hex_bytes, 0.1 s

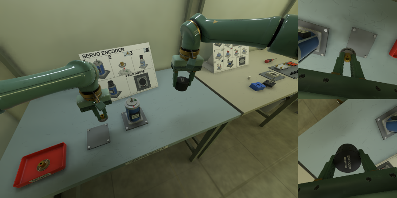R 149 302 425, 0 100 -2, -100 0 -7, 57. L -203 394 312, 0 100 0, -91 0 -42, 17. Base. Camera 1357, 0 69 73, 100 0 0

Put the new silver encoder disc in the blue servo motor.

8008008008008008009737DB7277087FF80288CFF9800800800
